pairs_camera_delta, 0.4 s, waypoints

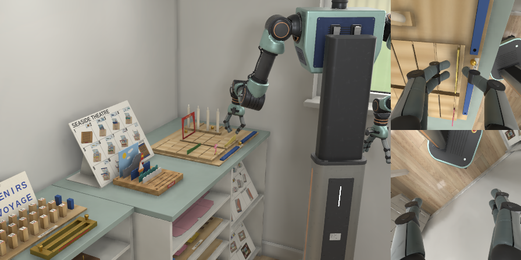R 830 113 2203, 0 95 32, -39 -30 87, 126, tips 0 -75 146, 12 74 147, -12 74 147. L 198 1 2491, -10 93 36, 88 25 -39, 22, tips 0 20 146, 12 -19 146, -12 -19 146. Base. Camera 882, 0 -95 -32

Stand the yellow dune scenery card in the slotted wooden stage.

R: position x=+0 y=+0 z=+0 rotation rx=+0.1 ry=+0.0 rz=+0.0 thumb thumb_x=+0 thumb_y=+0 thumb_z=+0 index index_x=+0 index_y=+0 index_z=+0 middle middle_x=+0 middle_y=+0 middle_z=+0 | L: position x=+0 y=+22 z=+6 grip=-12 thumb thumb_x=+0 thumb_y=-7 thumb_z=+0 index index_x=+0 index_y=+5 index_z=+0 middle middle_x=+0 middle_y=+6 middle_z=+0 | base forward=+0 left=+0 turn_left=+0.0
